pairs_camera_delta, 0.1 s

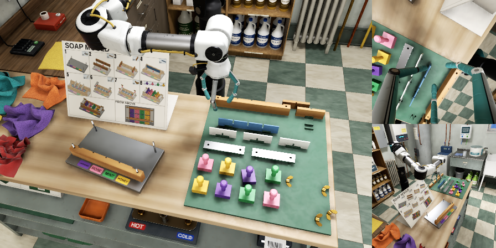R 111 -76 1095, 6 64 77, 29 -75 60, 62, tips 0 -27 199, 37 22 200, -37 22 200. Base. Camera 914, -6 -64 -76

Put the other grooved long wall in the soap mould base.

position x=+73 y=-30 z=+19 rotation rx=+0.0 ry=-1.0 rz=-1.1 grip=+1 thumb thumb_x=+0 thumb_y=+0 thumb_z=+0 index index_x=+0 index_y=+1 index_z=+0 middle middle_x=+0 middle_y=+0 middle_z=+0 | base forward=+0 left=+0 turn_left=+0.0
